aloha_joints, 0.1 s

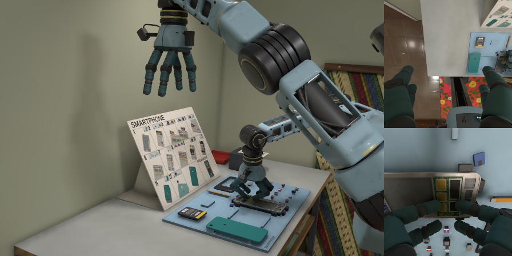R joints 104 55 -117 107 -93 80 -129, 456 -276 17, 0 -16 -99, 100 0 0, 18, tips 18 -17 108, 19 17 108, -19 17 109, -19 -17 109. L joints 138 6 -126 35 -40 115 -66, 520 153 410, 0 0 -100, 0 -100 0, 112, tips 19 66 131, 19 -66 131, -19 -66 131, -19 66 131. Torso joints 602. Base. Camera 79 869 497, 46 -86 -21, -88 -48 5
[2.402, 0.108, -2.207, 0.603, -0.705, 1.999, -1.159, 1.00, 0.019, 0.066, 0.131, 0.019, -0.066, 0.131, -0.019, -0.066, 0.131, -0.019, 0.066, 0.131, 1.807, 0.956, -2.038, 1.869, -1.625, 1.395, -2.244, 0.16, 0.018, -0.017, 0.108, 0.019, 0.017, 0.108, -0.019, 0.017, 0.109, -0.019, -0.017, 0.109, 0.602, 0.000, 0.000, 0.000]

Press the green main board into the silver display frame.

[2.399, 0.102, -2.207, 0.589, -0.705, 2.004, -1.163, 1.00, 0.019, 0.066, 0.131, 0.019, -0.066, 0.131, -0.019, -0.066, 0.131, -0.019, 0.066, 0.131, 1.820, 0.953, -2.035, 1.873, -1.620, 1.419, -2.240, 0.22, 0.018, -0.021, 0.112, 0.019, 0.020, 0.111, -0.019, 0.019, 0.109, -0.019, -0.019, 0.109, 0.601, 0.000, 0.000, 0.000]
